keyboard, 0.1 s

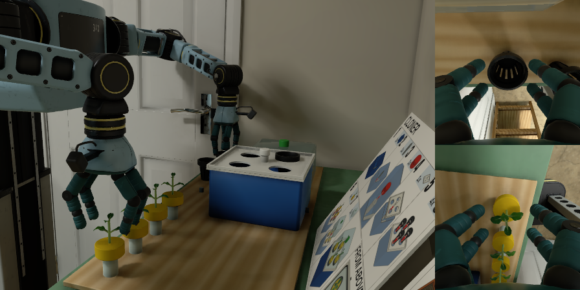R -165 255 576, 0 100 0, -98 0 21, 56, tips 19 -36 131, 19 36 131, -19 35 131, -19 -35 131. L 32 280 1170, 0 100 0, -34 0 -94, 54, tips 19 34 131, 19 -36 131, -19 -36 131, -19 36 131. Base. Camera 1219, 1 22 97, 100 -3 0

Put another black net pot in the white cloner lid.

L> f1 x9 thumb 0 -1 0 index 0 1 0 middle 0 1 0 ring 0 -1 0
